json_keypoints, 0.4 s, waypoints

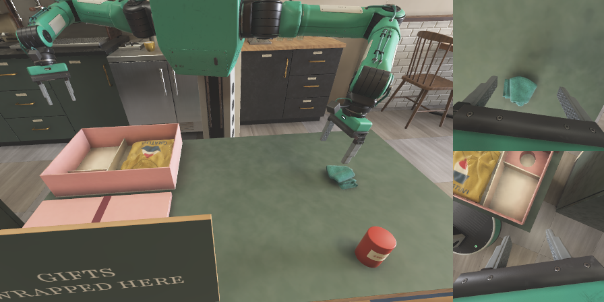R 383 -462 219, 25 22 -94, 75 -65 5, 62. L 384 512 133, 5 -15 -99, -92 -40 1, 108. Base. Camera 985 304 541, -77 -18 -61, -21 98 -2
{"right": {"points": [353.2, -488.3, 331.9, 352.4, -435.7, 216.5, 414.2, -489.2, 220.7]}, "left": {"points": [377.3, 530.2, 251.4, 325.1, 486.3, 133.8, 442.0, 537.4, 132.2]}, "base": [0.0, 0.0, 0.000]}

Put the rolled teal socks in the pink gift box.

{"right": {"points": [332.1, -511.9, 331.1, 337.6, -455.4, 217.7, 394.4, -514.3, 220.7]}, "left": {"points": [371.4, 573.0, 234.8, 320.6, 527.8, 117.2, 436.9, 580.3, 116.0]}, "base": [0.1, -0.1, 0.000]}
